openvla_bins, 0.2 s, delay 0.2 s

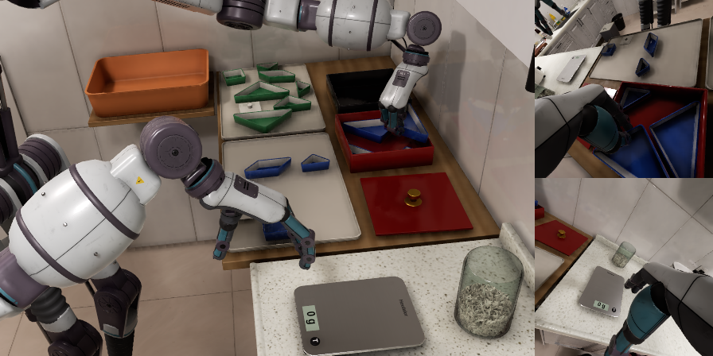R -9 123 969, 6 81 58, 99 1 -12, 119, tips 21 -14 152, 30 130 154, 6 130 155. L 337 -137 1505, 21 68 70, 58 -67 47, 0, tips 21 -47 153, 34 -65 155, 8 -67 154. Base. Camera 864, -6 -81 -58

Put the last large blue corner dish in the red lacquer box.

128 128 128 128 128 128 255 128 128 128 128 128 128 128 128 128 130 138 135 128 128 128 0 128 128 128 128 128 128 128 128 128 128 128 128
